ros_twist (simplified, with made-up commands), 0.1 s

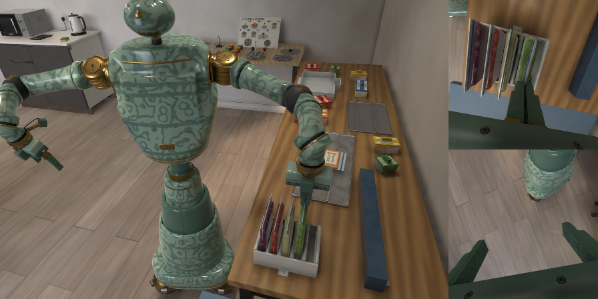R 295 -397 1094, -31 14 -94, 42 91 0, 110. L 503 474 1098, -9 2 -100, 26 97 0, 2. Base. Camera 1145 309 1702, -83 -7 -55, -5 100 -6

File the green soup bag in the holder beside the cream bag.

right_twist: {linear: {x: 0.000, y: 0.000, z: 0.000}, angular: {x: 0.00, y: 0.00, z: 0.00}}
right_gripper: {position: 0.110}
left_twist: {linear: {x: 0.025, y: -0.008, z: -0.043}, angular: {x: 0.00, y: 0.00, z: 0.00}}
left_gripper: {position: 0.000}
cmd_vel: {linear: {x: 0.000, y: 0.000}, angular: {z: 0.00}}
